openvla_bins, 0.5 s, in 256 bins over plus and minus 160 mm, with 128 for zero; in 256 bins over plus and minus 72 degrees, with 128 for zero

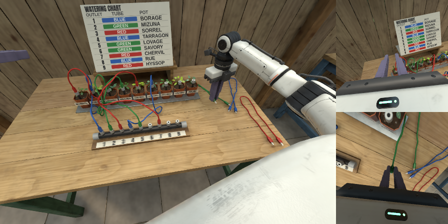R 224 -71 685, 4 68 73, 89 -35 28, 13. L -455 -173 423, 1 -47 88, 100 1 -1, 24. Base. Head -25 49. Camera 570, 0 -65 -76

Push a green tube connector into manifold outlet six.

115 125 130 128 126 125 1 122 132 124 128 127 127 48 128 128 127 128 128
